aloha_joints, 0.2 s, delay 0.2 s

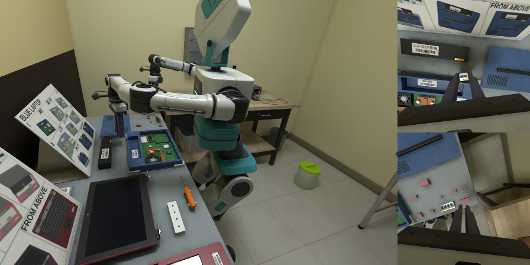R joints 98 86 -84 117 -83 102 -132, 350 -408 118, 0 1 -100, -28 -96 -1, 10. L joints 93 0 -93 65 -86 89 -88, 508 -40 58, 1 -1 -100, 45 -89 1, 29. Torso joints 282. Base. Camera 293 837 512, -18 -88 -45, -98 16 9
[1.622, 0.009, -1.615, 1.136, -1.509, 1.545, -1.544, 0.23, 1.702, 1.497, -1.466, 2.045, -1.446, 1.775, -2.296, 0.07, 0.282, 0.000, 0.000, 0.000]

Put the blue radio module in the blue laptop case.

[1.682, 0.188, -1.565, 1.570, -1.458, 1.597, -1.418, 0.15, 1.702, 1.496, -1.466, 2.045, -1.446, 1.775, -2.295, 0.08, 0.282, 0.000, 0.000, 0.000]
